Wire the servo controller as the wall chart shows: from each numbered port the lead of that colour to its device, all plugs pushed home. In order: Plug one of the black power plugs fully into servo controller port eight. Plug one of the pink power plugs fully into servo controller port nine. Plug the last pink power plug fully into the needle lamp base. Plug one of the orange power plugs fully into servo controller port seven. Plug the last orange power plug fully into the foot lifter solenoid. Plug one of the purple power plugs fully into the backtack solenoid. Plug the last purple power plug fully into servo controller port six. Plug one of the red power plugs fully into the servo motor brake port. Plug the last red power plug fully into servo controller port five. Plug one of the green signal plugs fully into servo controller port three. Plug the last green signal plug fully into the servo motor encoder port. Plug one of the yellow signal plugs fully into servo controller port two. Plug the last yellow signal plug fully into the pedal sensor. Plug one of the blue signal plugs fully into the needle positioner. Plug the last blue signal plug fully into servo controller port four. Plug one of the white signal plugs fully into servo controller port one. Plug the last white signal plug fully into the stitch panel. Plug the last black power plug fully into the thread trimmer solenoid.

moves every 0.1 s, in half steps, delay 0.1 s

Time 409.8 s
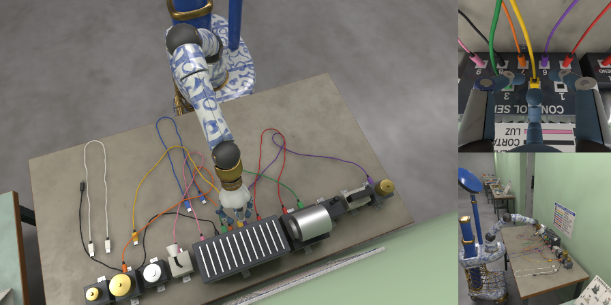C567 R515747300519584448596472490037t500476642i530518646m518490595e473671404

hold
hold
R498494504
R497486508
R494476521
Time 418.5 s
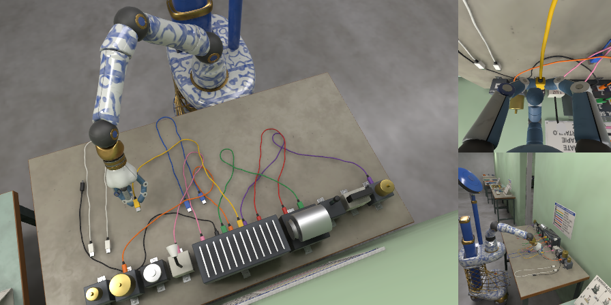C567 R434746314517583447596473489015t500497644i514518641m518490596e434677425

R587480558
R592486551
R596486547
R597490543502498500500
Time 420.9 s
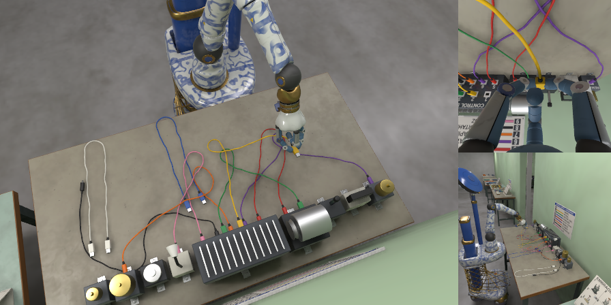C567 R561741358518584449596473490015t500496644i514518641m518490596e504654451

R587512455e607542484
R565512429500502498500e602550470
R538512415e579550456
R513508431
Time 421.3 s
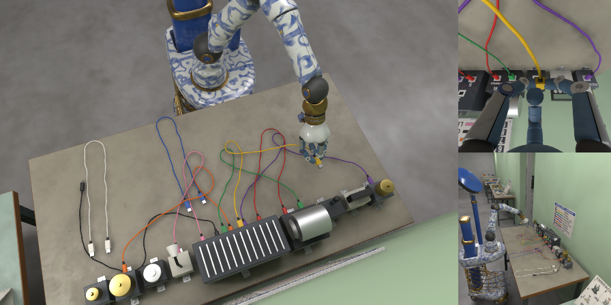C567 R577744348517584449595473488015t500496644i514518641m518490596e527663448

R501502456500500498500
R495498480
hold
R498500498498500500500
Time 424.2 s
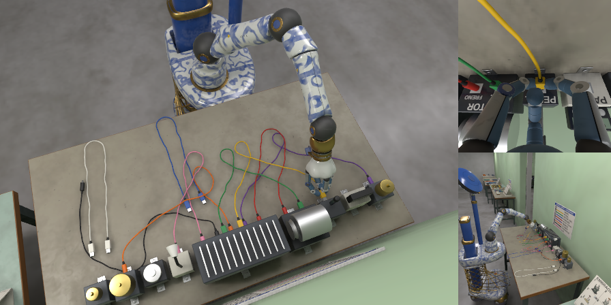C567 R583761327514583446595473483015t500496644i514518641m518490596e546683432

R503500490
R505498488
R507500485
R505502490e508512495
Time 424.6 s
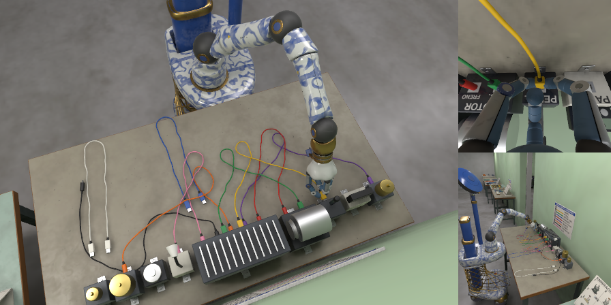C567 R584760325514583446595473483016t500496645i515517641m518490596e546684431

Re508508499
R504500494
hold
hold
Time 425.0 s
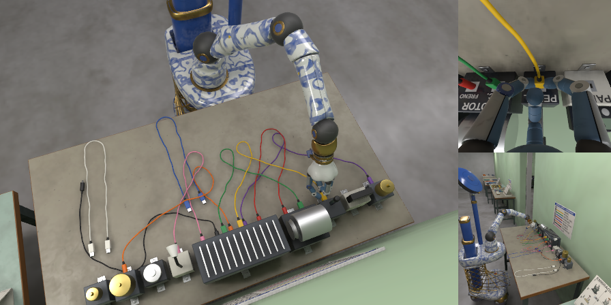C567 R584761325514583447595473483016t500495645i515516641m518490596e547685430

Rt500479505i511506499
Rt500481502i519506502
Rt500481501i523507503
Rt500487499i511502505
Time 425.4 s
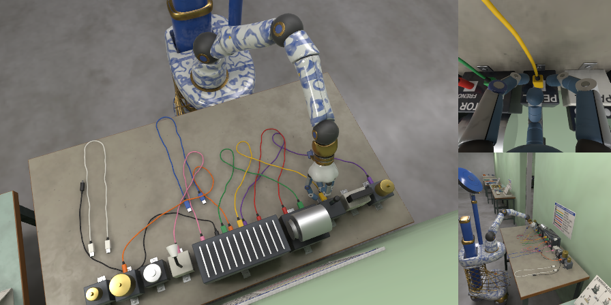C567 R584761324514583447595473483034t500478648i527519642m518490596e547685430

Rt500502496i497497503
Rt500509496i491495503
Rt500510496i492495501
Rt500506497
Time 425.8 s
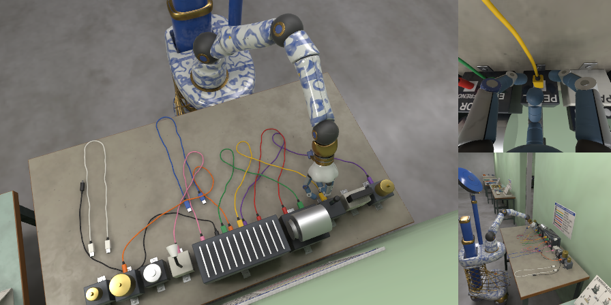C567 R584761324514583446595473483036t500477644i530518646m518490596e548685430

Rt500503498i497498500
hold
hold
R497500508500494500500
R495500518502490498500t500500501e489482509
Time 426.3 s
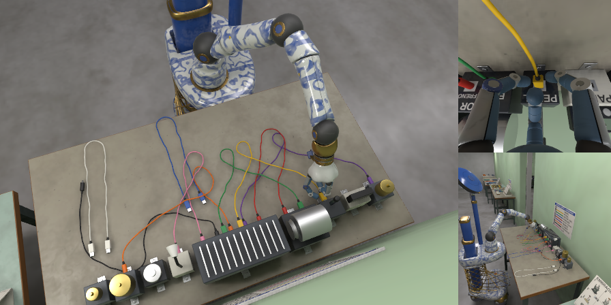C567 R584761324514583446595473483028t500484641i525514646m518490596e547685430

R496498522502490498500e491484513
R497498518500492498500e493488513
R499500510500496500500t500499500e496492506
Re498496502
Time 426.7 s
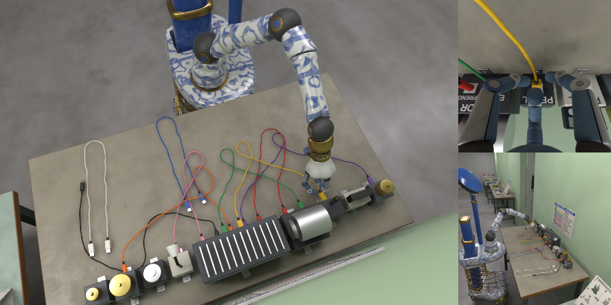C567 R584761327518583448595472489028t500483642i525514646m518490596e545682432

hold
hold
Rt500511500i491495500
Rt500513500i483490497
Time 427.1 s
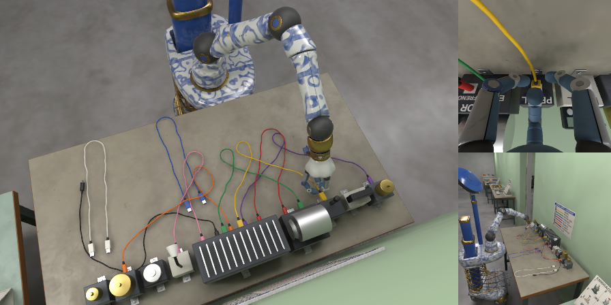C567 R584761328519583448595472490029t500483642i525514646m518490596e545682433

Ri483490496
Rt500506499i482490494
Rt500510494i482489492
Rt500512491i482489491
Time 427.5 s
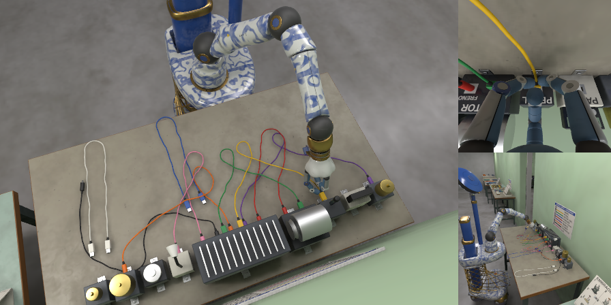C567 R584761329519583448596472490012t500492643i512507646m518490596e545682433

Rt500511491
Rt500511491
Rt500512490
Rt500514489
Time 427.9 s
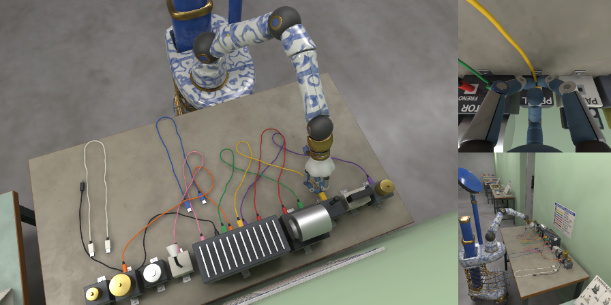C567 R584761329519584448596472490011t500493641i510507646m518490596e545682433

hold
hold
R504496494
R505496492
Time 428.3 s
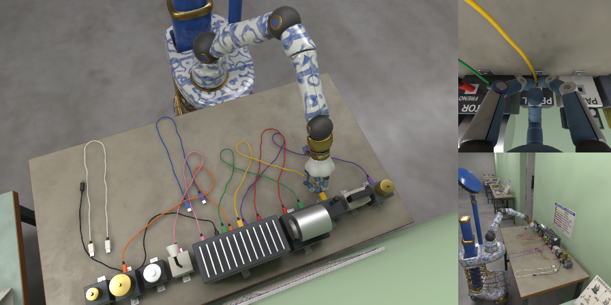C567 R583761329519584448596472490010t500494640i509508647m518490596e545681433

R507496487
R507498483t500502501
R509498481t500507499
R508500479t500512495
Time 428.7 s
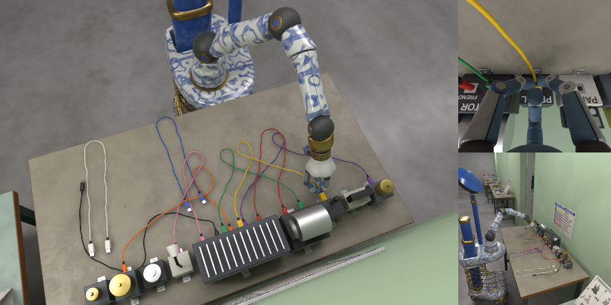C567 R584760328519584449596473490012t500491642i511505647m518490596e545682432

R507500483t500520488
R505498486t500522486
Rt500522485
hold
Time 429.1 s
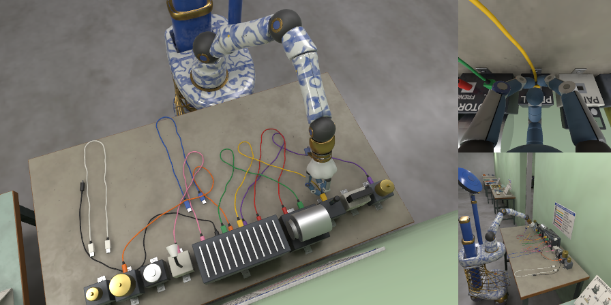C567 R584761327518584449596473490011t500492643i511507647m518490596e546683431

hold
Rt500481500i513507499
Ri512506498
Rt500481500i511507498
Rt500490498i512509497
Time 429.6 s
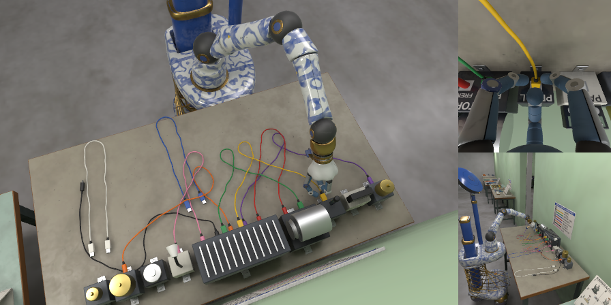C567 R585760325519584448596472490028t500477643i520511645m518490596e546684430

Rt500501499i511507501
Rt500506499i507504502
Rt500507500i502501502
Ri499499501
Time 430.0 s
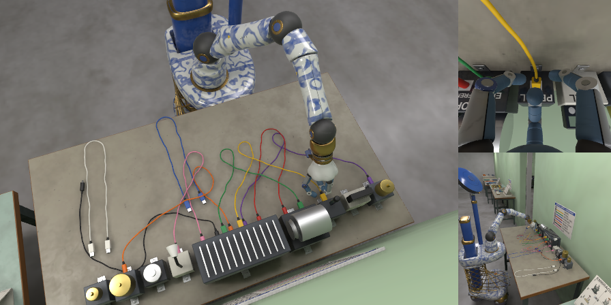C567 R585760325519583448596472490037t500477641i531518646m518490596e546684430

Rt500502500
hold
Rt500501500
hold
R500498500
R498492504
R497482510
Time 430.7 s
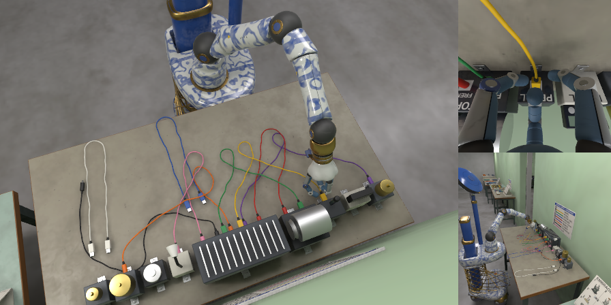C567 R585760326519583448596472490034t500480641i529517646m518490596e546684430

R492466521
R488454531
R484450547
R480452558
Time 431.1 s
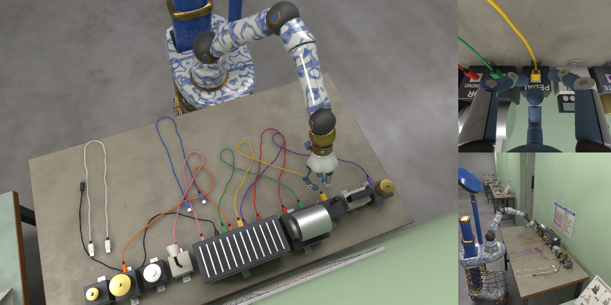C567 R583752331519583448595472490034t500480642i529517646m518490596e544679435

R478462558
R480474552
R487486537
R494496521
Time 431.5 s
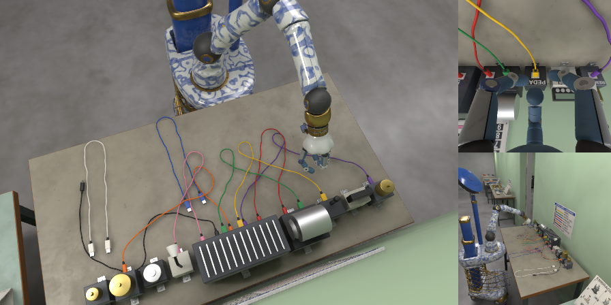C567 R579745343520583448595472490034t500480642i529517646m518490596e538671446

R497500508
hold
R500500500
hold
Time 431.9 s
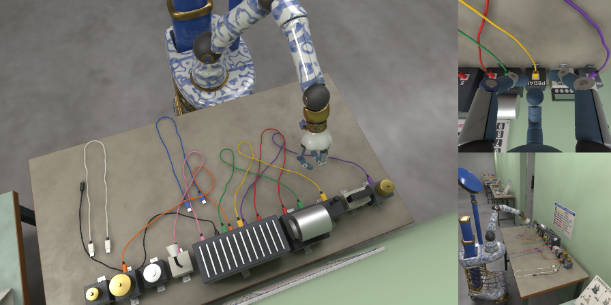C567 R578745344519583448595472490034t500480642i529517646m518490596e537669449

B500499500
B500491500
B500478500
B500465500
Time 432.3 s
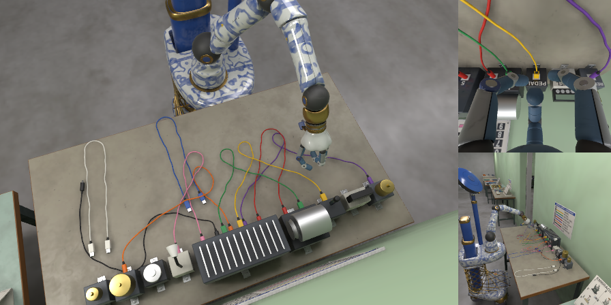C567 R577746344519583448596472490034t500480642i529517646m518490596e536670448

B500458500
B500458500
B499466500
B499480500
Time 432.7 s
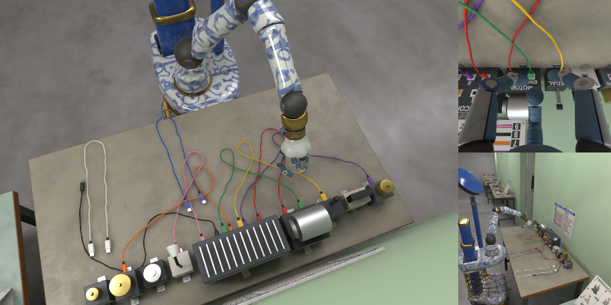C567 R560745338519583448595472490034t500480642i529517646m518490596e520670443

hold
hold
hold
R496498502t500500499i497498498m498501503
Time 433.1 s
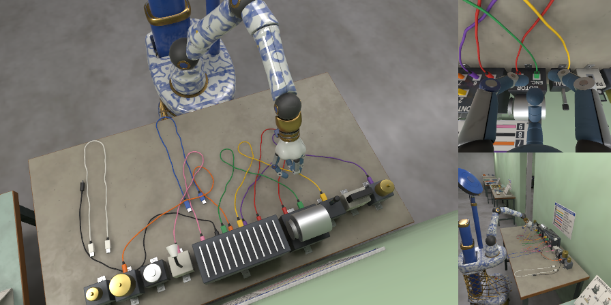C567 R557745337519583448596472490034t500480642i529517646m518490596e516670441

R485490511t500499491i489494486m475514531
R465482521t500497492i491495487m464521535
R437482519t500497494m468518525
R414488508500498500500i500500497m480512511
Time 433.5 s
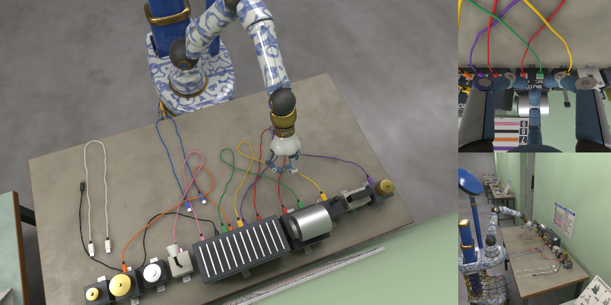C567 R552743340519583448595472490018t500478634i519511634m494504626e512667443

R402494499m491505505
R399498492500498502500
R403504485
R400508481
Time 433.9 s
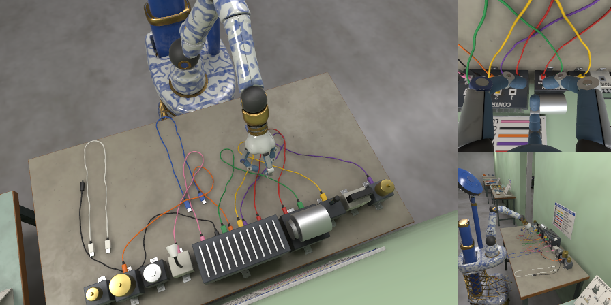C567 R531742339520583448596472492030t500477633i520511633m481511633e498659443

R402510481502498502500
R402512479
R406514475
R406516475500500500500
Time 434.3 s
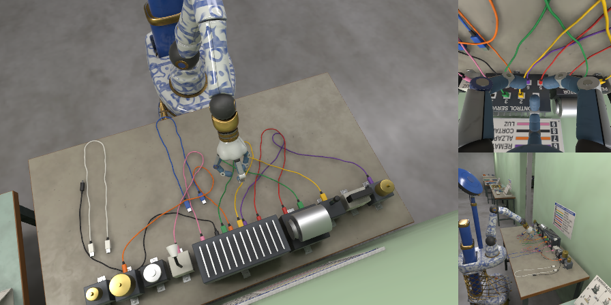C567 R511744335520583449596472493030t500477633i520511633m480512633e486655439

R406520473500498500500
R408520473e495506466
R408524471e517512459
R409526469500498502500e530520448
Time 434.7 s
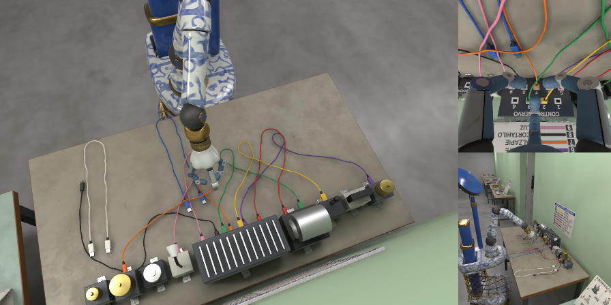C567 R491749329521583449596472494030t500477633i520511633m480512633e481655432

R413532464e537530435
R419538464e541540427
R444536472e537540435
R470530480e529532454
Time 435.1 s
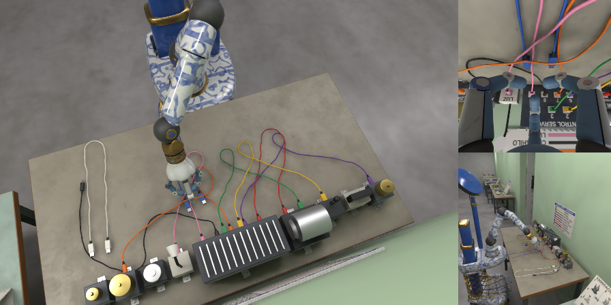C567 R473756321521584449596473495030t500477633i520511633m480512633e489662419

R489516491e516518475
R496506496500500500500
hold
hold
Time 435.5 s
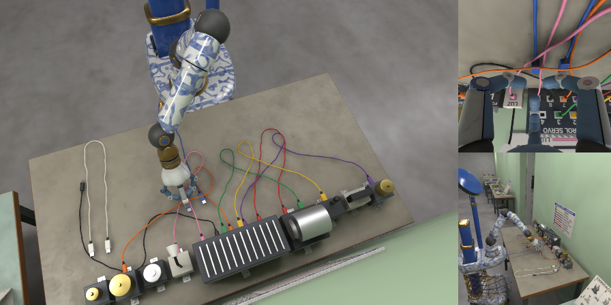C567 R471759319521584449596473495030t500477633i520511633m480512633e493666412

Rm510494503
Rm511493503
Rm519489485
Rm519489483
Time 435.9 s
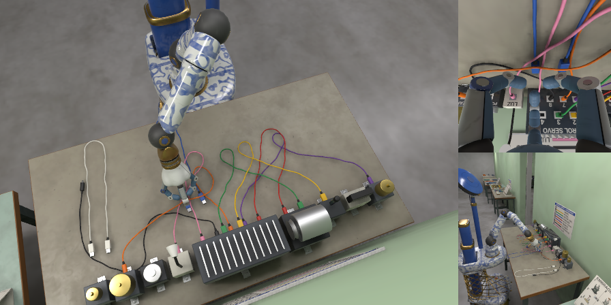C567 R471759319521584449596473495023t500477633i520511633m489506635e492666412

Rm517490482
Rm514492480
Rm512493479
Rm509495481
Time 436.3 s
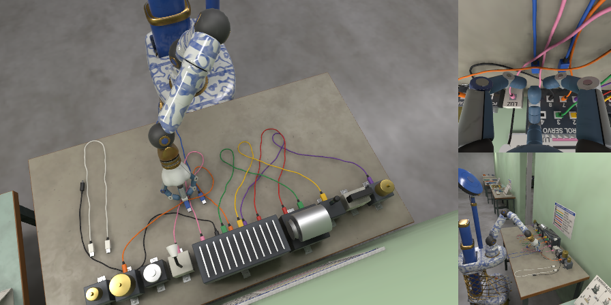C567 R471759319521584449596473495022t500477633i520511633m510494610e493666412

Rm506497489
hold
hold
hold
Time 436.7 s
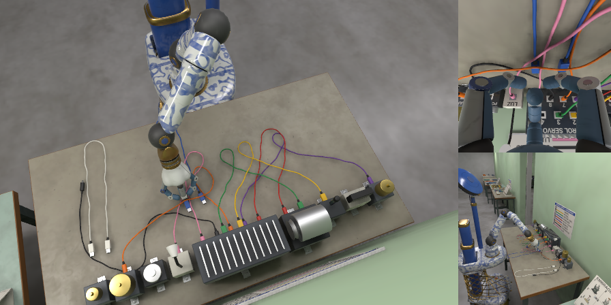C567 R471759319521584449596473495028t500477633i520511633m518490596e493666412

R498514504500490500500e505510488
R496530506500484500500e512520473
R494538504500488500500e520528468
R496536502e524528472
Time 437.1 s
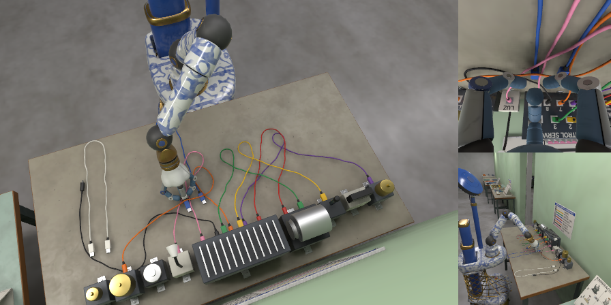C567 R471762320524584451596473501028t500477633i520511633m518490595e494668409

R500530502e518522479
R500524500e511516485
R502514496e509514489
R503506492e513514491
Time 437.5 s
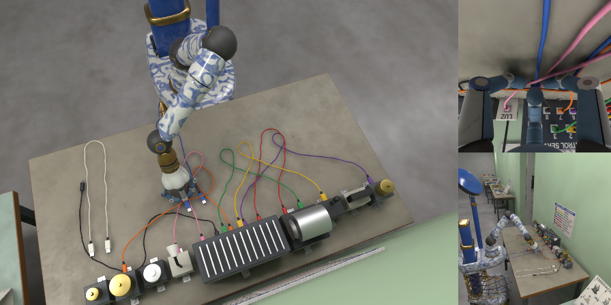C567 R470769320525584451596473503028t500477633i519512632m518490595e497673405

R505498492e516512493
R503494492e516512497
R503492492
R503490492
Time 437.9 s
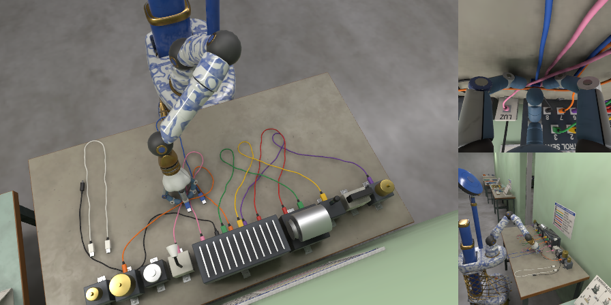C567 R471769319525584451596473503028t500477633i520511632m518490595e500676403

R503492492
R503494492
R505498490
R505500488
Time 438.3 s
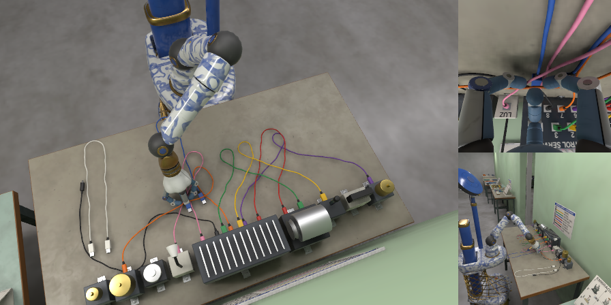C567 R472767317525584451596473503028t500477633i520511632m518490595e501676403

hold
hold
R500500500
hold
hold
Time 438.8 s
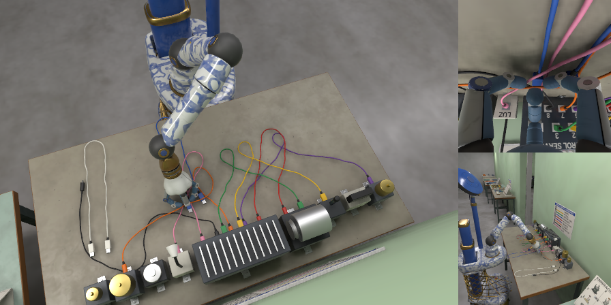C567 R473767316525584451596473503028t500477633i520511632m518490595e501677402

hold
R504498498500504500500
R508496497500506500500
R508500497
R506504498500502500500
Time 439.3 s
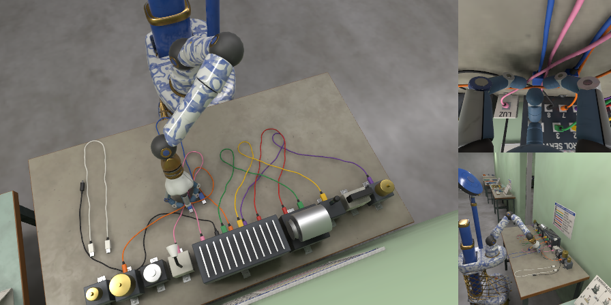C567 R474767315524584450596473500028t500477633i520511632m518490595e502677403

R502506498
R500508500
R498508500
R498508500
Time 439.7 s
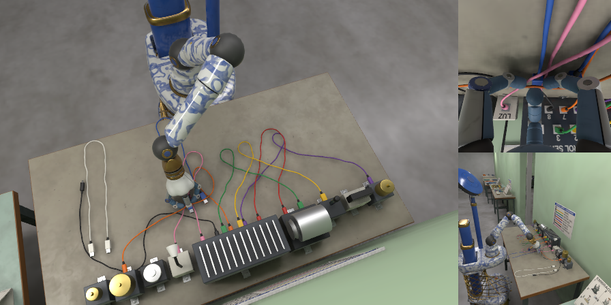C567 R474768315523584450596473500028t500477633i519512632m518490595e503678403

hold
R498502500
hold
hold
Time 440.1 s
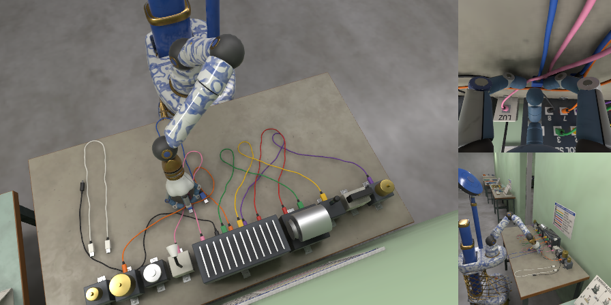C567 R473769315523584450596473500028t500477633i519512632m518490595e503678402

hold
Rt500511506i489493503
Rt500516507i489492502
Rt500516505i489492503
Rt500519500i489489500
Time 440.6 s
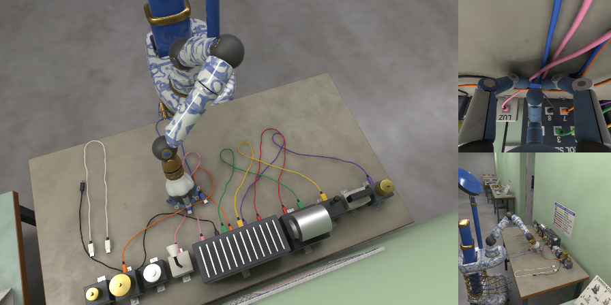C567 R473769315523584450596473500022t500483637i515510635m518490595e503678402

Rt500524493i489485496
Rt500529486
Rt500529480i490482493
Rt500521486
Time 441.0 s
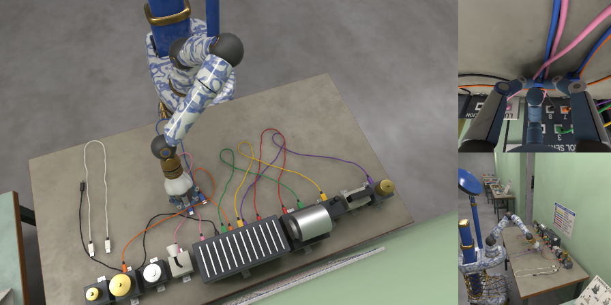C567 R472768315523584450596473499016t500492645i513515642m518490595e502678402

Rt500512491
hold
hold
R506508498500500500500
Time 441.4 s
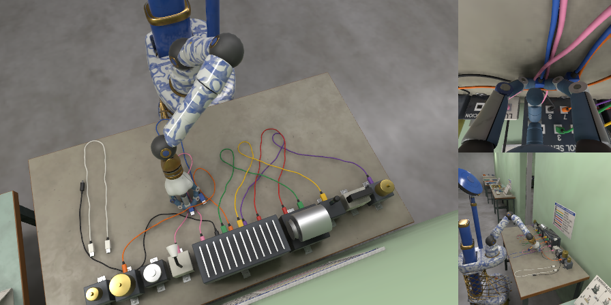C567 R473768315523584450596473500016t500494644i513517642m518490595e502678402

Rt500498501i492486502
Rt500496502i487484495
Rt500498503
Rt500506498i490485494
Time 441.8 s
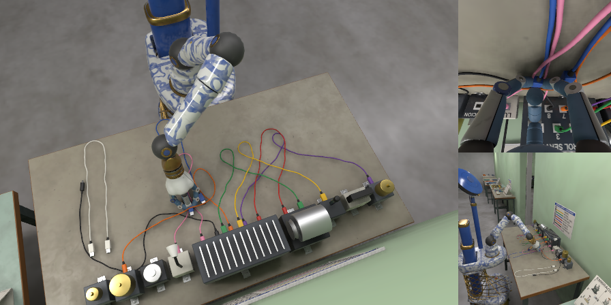C567 R474768315524583450596473500016t500490646i510515644m518490595e503677403

Rt500512493i490485495
Rt500512492
Rt500512492i490484495
R502510498t500513491i490483496
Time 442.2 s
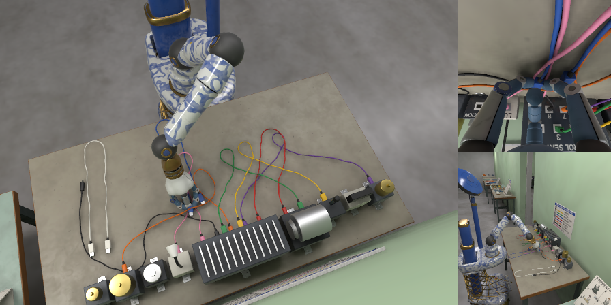C567 R473768315523583450596473500016t500492645i508517645m518490595e503677403

Rt500515490
Rt500517489i490483496
Rt500518488
hold
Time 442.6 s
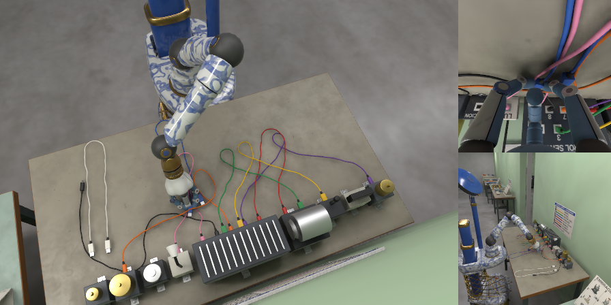C567 R473768315524583450596473500015t500493643i504519647m518490595e502678402

hold
Rt500505498i504484500
Rt500511492i493478491
Rt500514490
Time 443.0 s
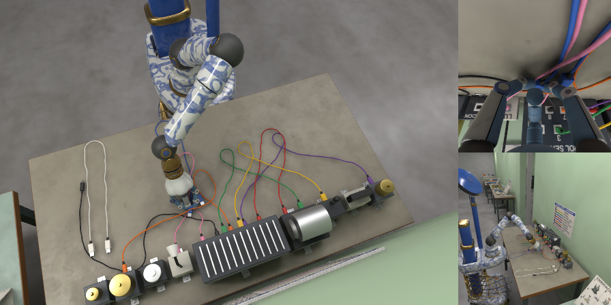C567 R473768315524583450596473500016t500493643i503520647m518490595e502678402

Rt500517489
Rt500519487
Rt500521485
Rt500523484
